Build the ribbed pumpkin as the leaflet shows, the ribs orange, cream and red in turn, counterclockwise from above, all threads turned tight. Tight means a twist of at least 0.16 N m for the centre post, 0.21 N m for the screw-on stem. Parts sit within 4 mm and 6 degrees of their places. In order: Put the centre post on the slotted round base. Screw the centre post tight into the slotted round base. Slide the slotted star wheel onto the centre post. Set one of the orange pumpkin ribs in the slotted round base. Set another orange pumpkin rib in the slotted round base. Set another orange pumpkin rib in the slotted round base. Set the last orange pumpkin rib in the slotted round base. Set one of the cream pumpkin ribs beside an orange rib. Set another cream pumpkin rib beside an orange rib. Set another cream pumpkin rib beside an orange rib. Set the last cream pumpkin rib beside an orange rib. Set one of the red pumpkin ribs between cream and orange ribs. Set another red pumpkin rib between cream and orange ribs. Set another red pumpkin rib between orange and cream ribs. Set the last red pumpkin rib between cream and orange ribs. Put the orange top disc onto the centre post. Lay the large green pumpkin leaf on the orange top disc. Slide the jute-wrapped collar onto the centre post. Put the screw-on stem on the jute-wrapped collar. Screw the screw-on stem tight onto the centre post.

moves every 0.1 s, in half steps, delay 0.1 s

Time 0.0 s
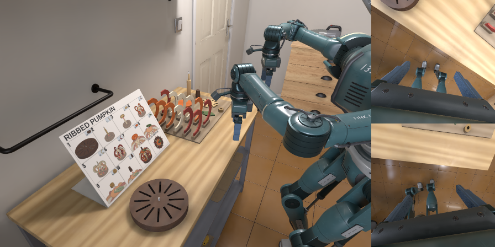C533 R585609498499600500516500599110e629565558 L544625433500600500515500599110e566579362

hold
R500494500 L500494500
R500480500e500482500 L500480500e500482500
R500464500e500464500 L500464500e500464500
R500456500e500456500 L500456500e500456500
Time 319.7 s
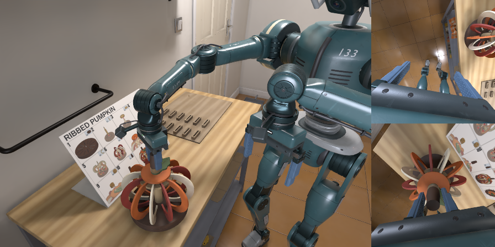C533 R472629393500600500432500573041e514566455 L547601357500600500442500581110e614561327

hold
R500500500
R500500500500502500460
R500500500500504500500
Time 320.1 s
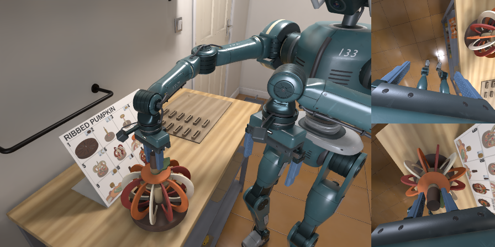C533 R472629393500600500429500570041e514566455 L547601357500600500442500581110e614561327

R500500500500516500500
R500500500500556500500
R500500500502596501500
R500500500503614499500
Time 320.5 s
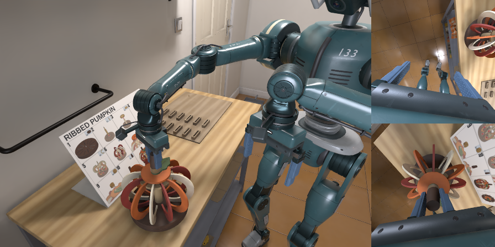C533 R472629393500600500452500587031e514566455 L547601357500600500442500581110e614561327

R500500500501618498500e500494500
R501500498500618500500
R501500498502620501500
R501500498503620499500
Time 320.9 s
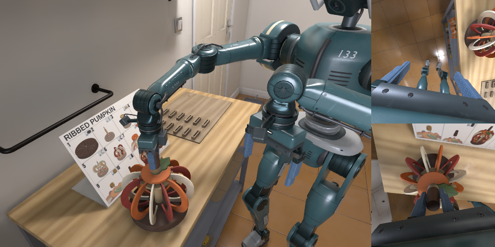C533 R472629394500600500536500593031e514565455 L547601357500600500442500581110e614561327

R501500498501618498500
R501500498500618500500
R498500499502620501500
R498500499503620499500
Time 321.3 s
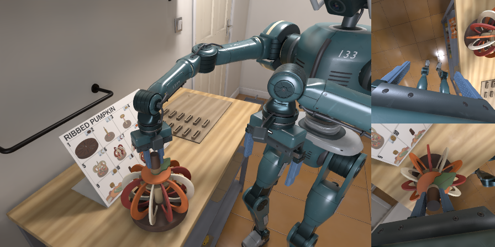C533 R473629393500600500595500531031e514565455 L547601357500600500442500581110e614561327

R498500499500620500500
R498500499500618500500
R497500501500618500500
R497500501502620501500
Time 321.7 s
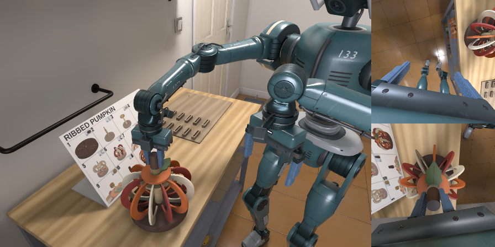C533 R473629393500600500585500447031e514565455 L547601357500600500442500581110e614561327

R496500501503620499500e504490495
R496500501503620499500
R496500501502620501500
R495500502502620501500
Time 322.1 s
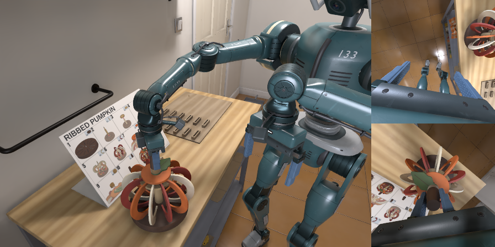C533 R473629393501600500512500401031e514563455 L547601357500600500442500581110e614561327

R495502502502620501500
R497502503504620501500
R497502503504618499500
R497502503503618499500
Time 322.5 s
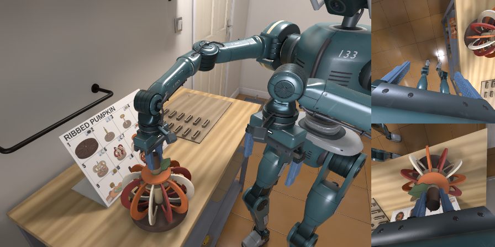C533 R473629393500600500431500428031e514563454 L547601357500600500442500581110e614561327

R497502503503620499500
R497502503503620499500
R499502504503612499500
R499502504503570499500
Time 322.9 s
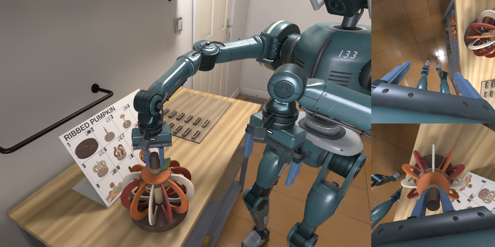C533 R473629393500600500400500507031e514562454 L547601357500600500442500581110e614561327

R499502504501526498500
hold
R499502504500500500500
hold
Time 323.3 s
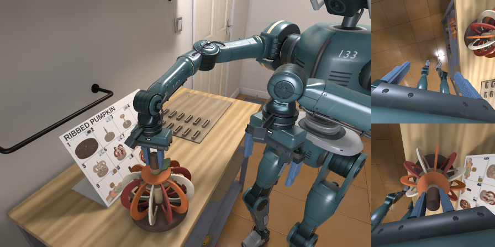C533 R473629393500600500404500528031e514562454 L547601357500600500442500581110e614561327

hold
R499502504500494500510
R499502504500484500500
R499500504500446500500
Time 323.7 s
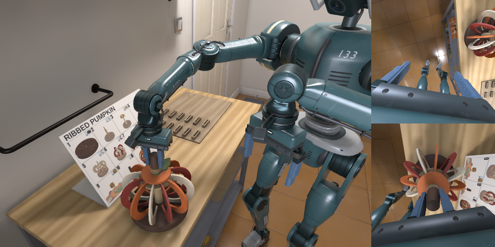C533 R472629393500600500403500525037e514562455 L547601357500600500442500581110e614561327

R500500500500408500500
R501500498500390500500
R501500498498386499500
R500500500498386499500
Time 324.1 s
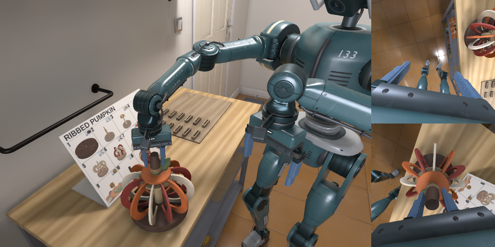C533 R472629393500600500408500460041e514563454 L547601357500600500442500581110e614561327

R500500500499386502500
R500500500499388502500
R500500500498388499500
R500500500498386499500
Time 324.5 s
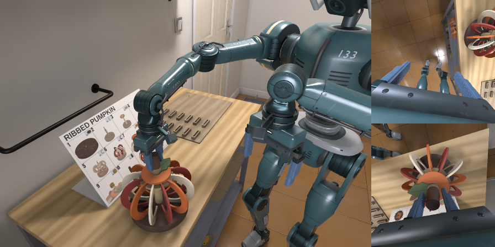C533 R472629393500600500469500405041e514564455 L547601357500600500442500581110e614561327

R501500498498386499500
R500500500500386500500
R501500498499386502500
R500500500497386501500
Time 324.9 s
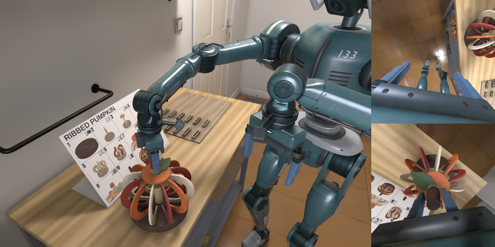C533 R472629393500600501551501414041e514565454 L547601357500600500442500581110e614561327

R500500500498388499500
R498500499498388499500
R501500498498386499500
R500500500499386502500
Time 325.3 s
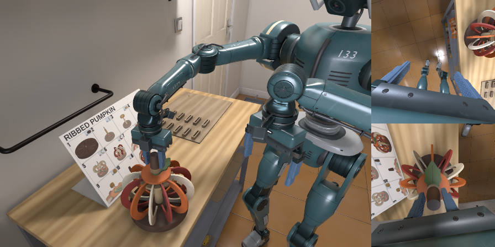C533 R472629393500600500598500480041e514565455 L547601357500600500442500581110e614561327

R500500500499386502500
R500500500498386499500
R500500500498394499500e499498497
R500500500500434500500
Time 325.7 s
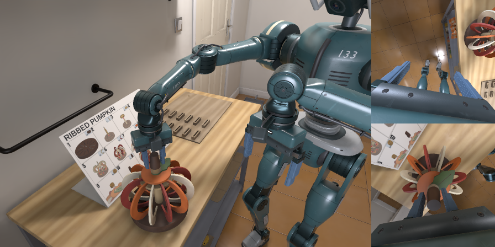C533 R473629393500600500580500560041e514565455 L547601357500600500442500581110e614561327

R500500500500476500500
hold
R500500500
R500500500500502500460
